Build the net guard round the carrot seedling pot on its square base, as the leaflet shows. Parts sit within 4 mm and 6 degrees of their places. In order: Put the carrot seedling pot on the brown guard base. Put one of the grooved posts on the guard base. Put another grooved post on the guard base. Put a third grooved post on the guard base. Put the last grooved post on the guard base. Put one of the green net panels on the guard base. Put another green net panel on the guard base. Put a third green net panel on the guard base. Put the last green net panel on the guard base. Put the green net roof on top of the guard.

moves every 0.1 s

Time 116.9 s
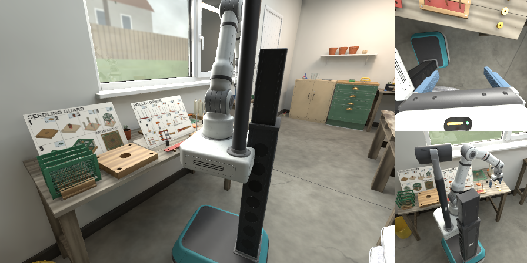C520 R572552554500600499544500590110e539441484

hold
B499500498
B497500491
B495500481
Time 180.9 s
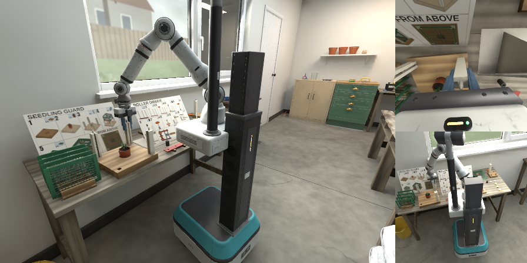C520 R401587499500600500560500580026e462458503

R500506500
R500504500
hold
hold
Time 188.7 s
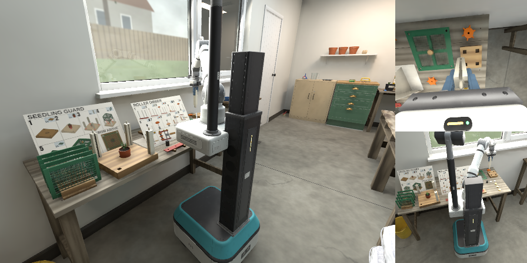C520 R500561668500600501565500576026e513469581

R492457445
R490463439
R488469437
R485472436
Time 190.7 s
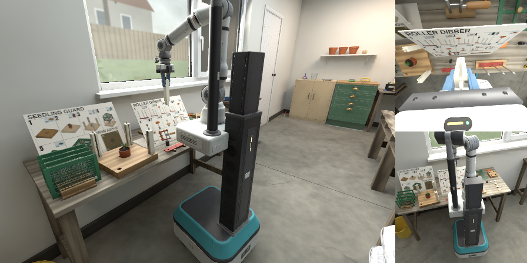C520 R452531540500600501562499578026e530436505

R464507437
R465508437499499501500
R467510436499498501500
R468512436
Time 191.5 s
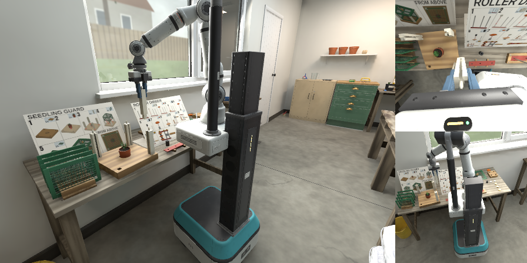C520 R428540489500600501560499580026e508437504

R474521435
R476522435
R478525435
R479528436
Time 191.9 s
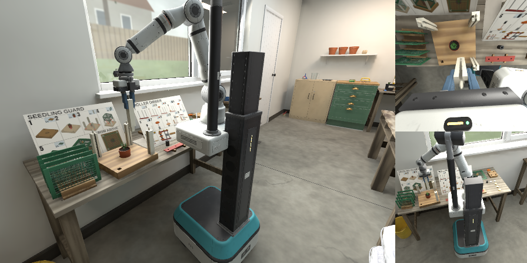C520 R420548466500600500560500580026e493442494

R481533438
R482538442
R486544451
R488547462
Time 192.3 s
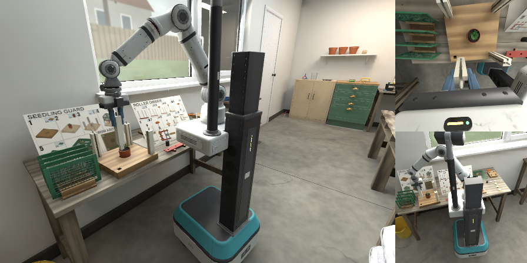C520 R413561442500600500560500580026e478452479

R493544476
R496537487
R498527495
R499517499
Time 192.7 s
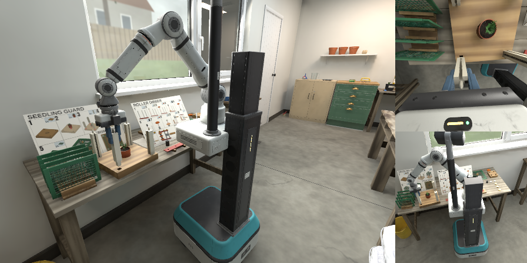C520 R411578433500600500560500580026e471460472

R500508500
hold
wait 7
R500500501
R500501501
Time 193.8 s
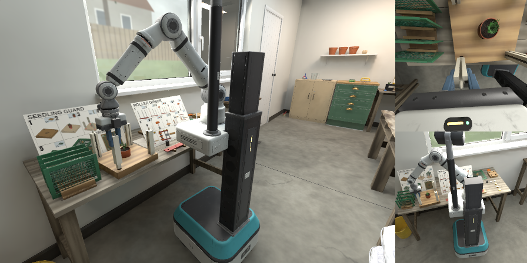C520 R411581433500600500560500580026e470461471

R499502502
R500504501
R500505500
R500506500
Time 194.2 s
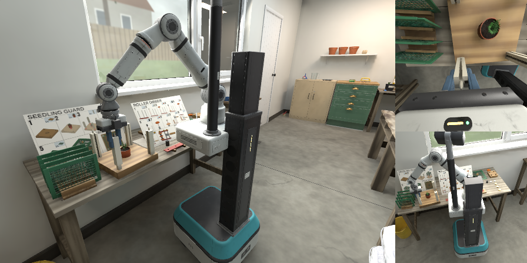C520 R411583433500600500560500580026e469461471

R500506500
R500506500
R500505500
R500505500
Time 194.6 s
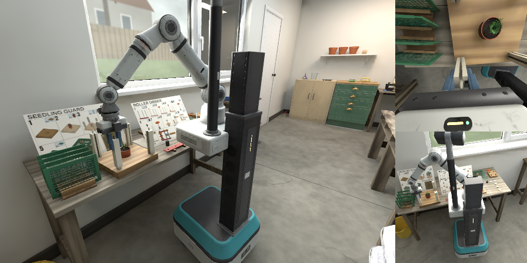C520 R411585433500600500560500580026e468462470

R500506500
R500506500
R500506500
R500505500
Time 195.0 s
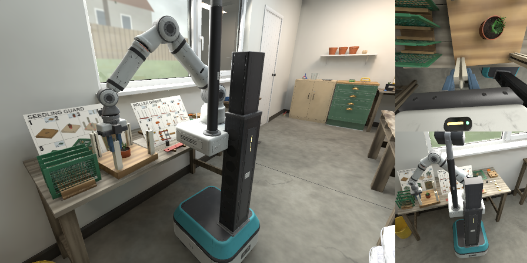C520 R411588433500600500560500580026e467464469

R500504500
hold
hold
R500500500500500500518
hold
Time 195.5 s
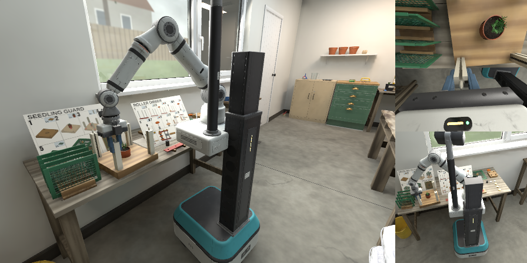C520 R411589433500600500560500580026e466464469

hold
hold
hold
hold
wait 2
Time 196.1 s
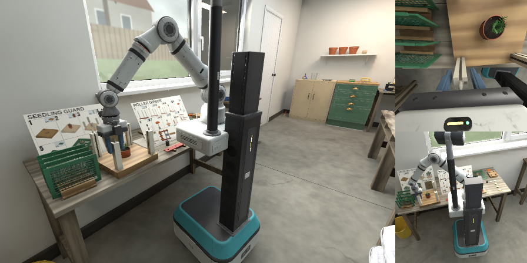C520 R411589433500600500560500580044e466464469

R500492500
R500483500
R500469500500499500500
R498460500500497500480
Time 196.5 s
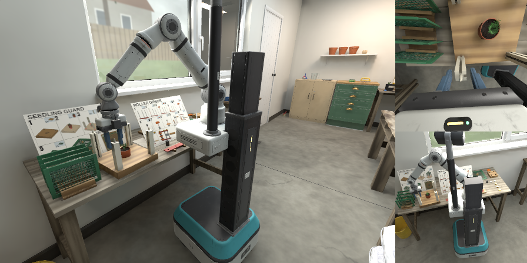C520 R411580433500600500559500581044e469461471

R491460499500489500500
R483468497500480500500
R473483495500473500500
R467496494501470500500
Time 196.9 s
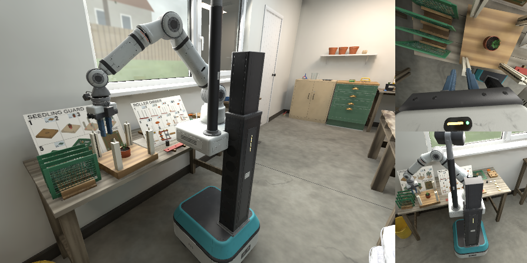C520 R403569431500600500533500594024e470459473

R464505494501468500500
R464509493500468500500
R465511493500468501500
R465512493500468501500
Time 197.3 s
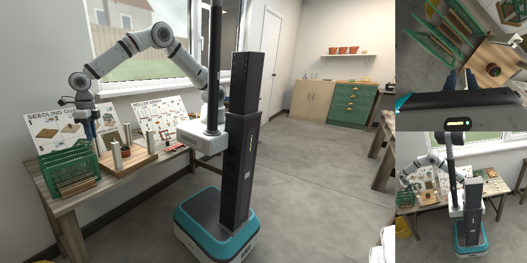C520 R388573428500600500488500599024e461469470

R465512494500468501500
R464512494500468500500
R465512494500468500500
R465512493500469501500
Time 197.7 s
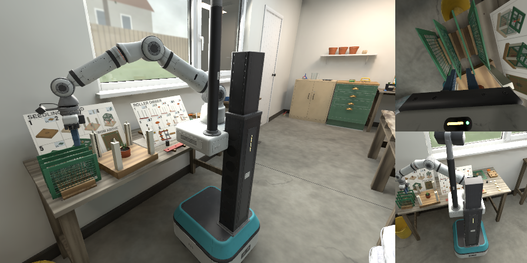C520 R376577425501600500450500587024e451482466

R468511494500475501500
R472510495500482501500
R479507496500490500500
R487504498500495500500
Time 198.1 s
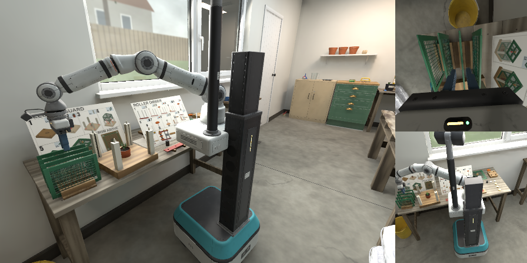C520 R364581423500600500429500570024e443496464

R494502499
hold
hold
hold
hold
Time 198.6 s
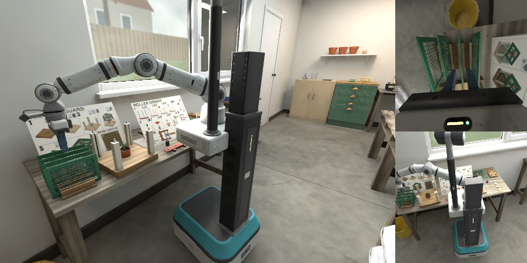C520 R363582423500600500428500569024e442499464

R499507500500501500500
R498515500
R498525500500501500500
R499528500
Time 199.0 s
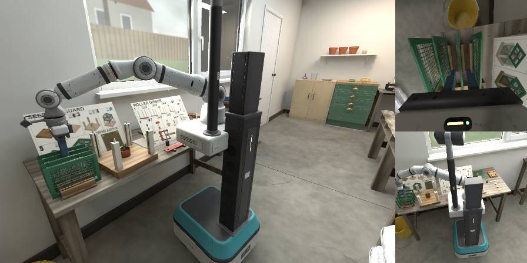C520 R362589423500600500428500570024e441502463

R501525500500501500500
R500516500500501500476
R500508500
hold
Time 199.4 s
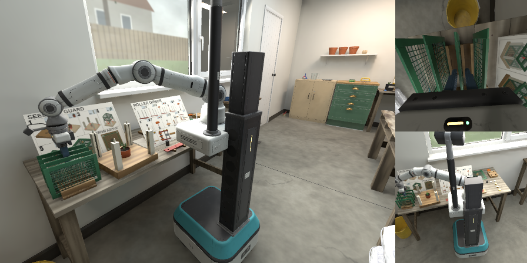C520 R362595423500600500429500570014e440506463

R500500500
hold
hold
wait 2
R500492500
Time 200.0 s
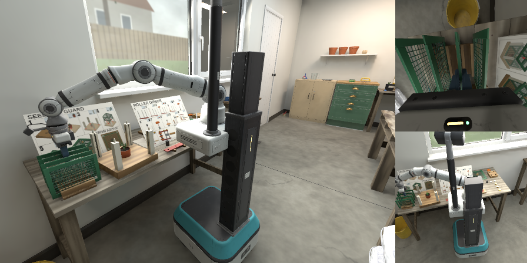C520 R362595423500600500429500570004e440506463

R501484500
R502476501
R507473503500501500500
R519470510500507500500
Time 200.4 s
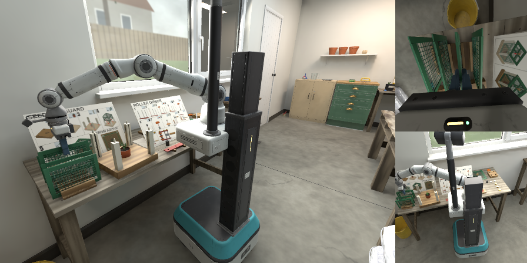C520 R364585423500600500430500571004e442500464

R534468518500514500500
R545468524500522500500
R551470528500528500500
R552473531500531499500
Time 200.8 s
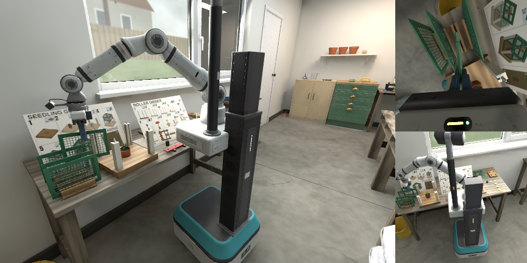C520 R382573434499600500457500590004e454475471

R551473534500532499500
R547473537500532499500
R544472540500533499500
R541472544500533499500
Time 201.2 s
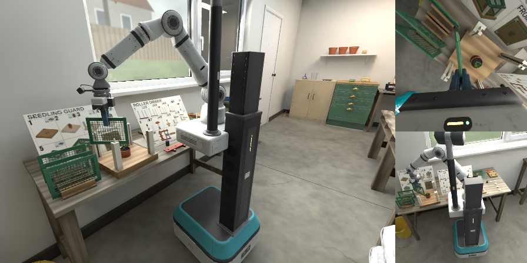C520 R400562450499600500501500600004e471456482

R538473546500532499500
R534473549500532499500
R530474551500531499500
R526477549500528499500
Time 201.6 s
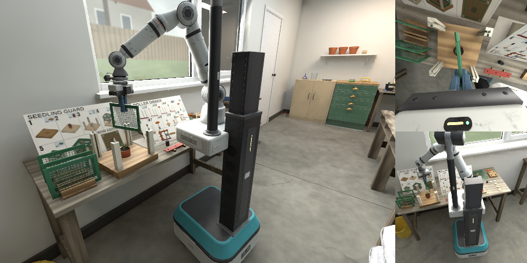C520 R413551470499600499543501590004e487444494

R522482544501522499500
R518489536501515499500
R513496528501508500500
R507503517
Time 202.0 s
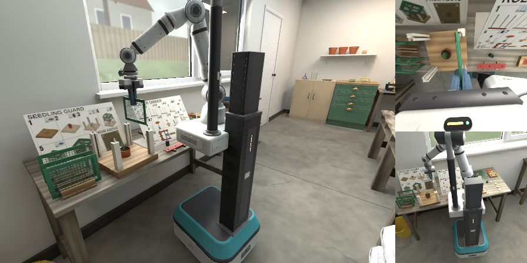C520 R420548484499600500559500580004e497440501

R503506508500501500500
R501505502
hold
hold
hold
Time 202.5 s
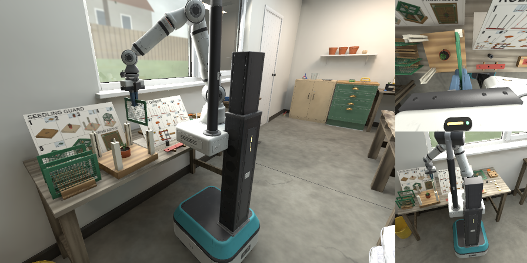C520 R420550485500600500560500580004e497440502

hold
R500501500
R500504500
R500506500
R500506501
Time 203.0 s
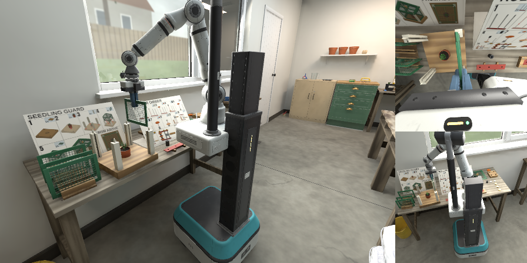C520 R420551485500600500560500580004e496440501

R501505501
R501505500
R500506500
R500506500
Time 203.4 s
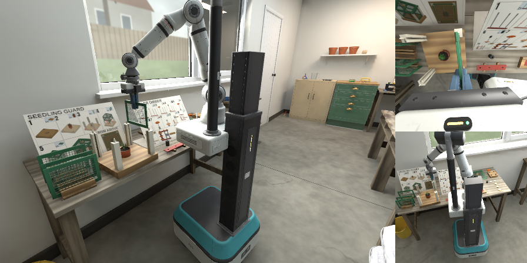C520 R420553485499600500560501580004e495441501

R500506500
R500506500
R500506500
R500505500
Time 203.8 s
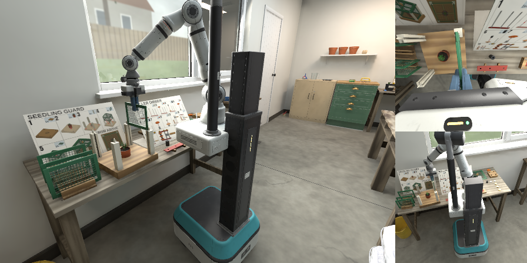C520 R420556485500600500560500580004e493441501

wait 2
R500500500
hold
R500501500
R500506500
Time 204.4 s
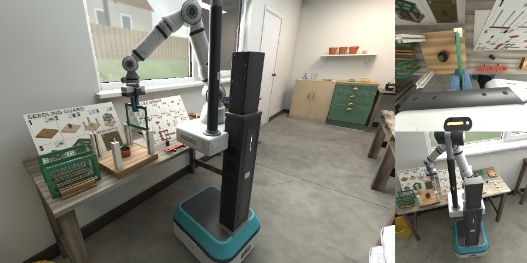C520 R420557485500600500560500580004e493441501

R500514500
R500526500
R500534500
R500539501
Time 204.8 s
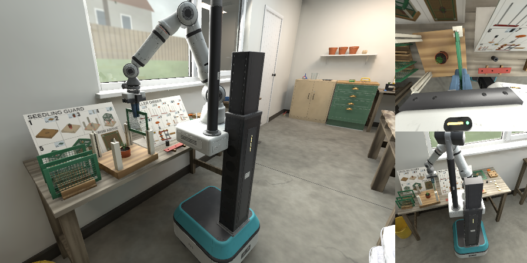C520 R420566485500600500560500580004e487444499

R500539500
R500538500
R500534500
R500527500
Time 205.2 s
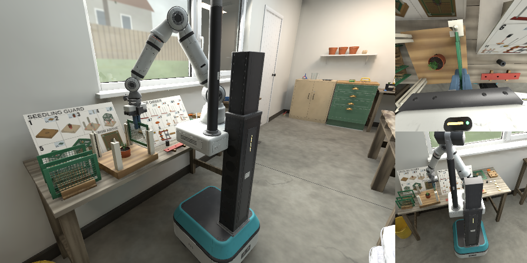C520 R420582485500600500560500580004e476449497

R500520500
R500512500
R500507500
hold
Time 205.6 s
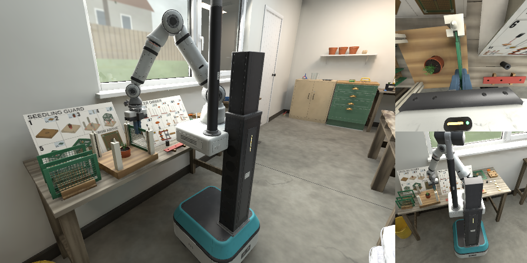C520 R420588485500600500560500580004e471452496

R501501500
hold
hold
R500500500500500500520
hold
